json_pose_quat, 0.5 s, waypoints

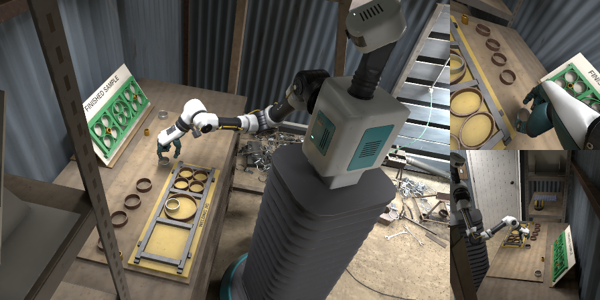R 453 -359 89, 2 1 -100, 100 -1 2, 23, tips 15 20 125, 15 72 125, 6 43 74, -10 40 66, -21 39 59. Base. Camera 606 568 959, -29 -69 -66, -94 32 9
{"arm": {"position": [0.453, -0.359, 0.089], "rotation": [0.006, 0.712, 0.702, 0.010], "gripper": 0.023, "thumb": [0.015, 0.020, 0.125], "index": [0.015, 0.072, 0.125], "middle": [0.006, 0.043, 0.074], "ring": [-0.010, 0.040, 0.066], "little": [-0.021, 0.039, 0.059]}, "base": [0.000, 0.000, 0.000]}

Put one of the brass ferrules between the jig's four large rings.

{"arm": {"position": [0.479, -0.475, 0.090], "rotation": [0.012, 0.797, 0.604, 0.010], "gripper": 0.012, "thumb": [0.015, 0.026, 0.124], "index": [0.015, 0.067, 0.125], "middle": [0.006, 0.044, 0.074], "ring": [-0.010, 0.040, 0.065], "little": [-0.021, 0.039, 0.060]}}
